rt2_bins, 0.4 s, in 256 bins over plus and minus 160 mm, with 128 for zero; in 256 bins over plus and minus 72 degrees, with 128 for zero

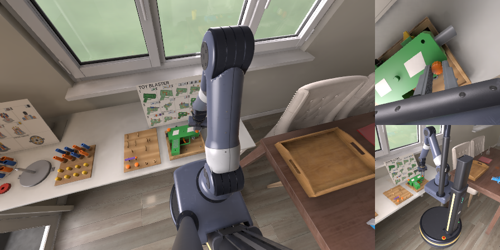R 379 -12 826, 0 0 -100, -31 -95 0, 21. Base. Head -13 58. Camera 8 138 1519, 52 -12 -85, -23 -97 0

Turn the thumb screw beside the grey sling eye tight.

0 128 127 128 129 128 37 227 128 128 128 128 128
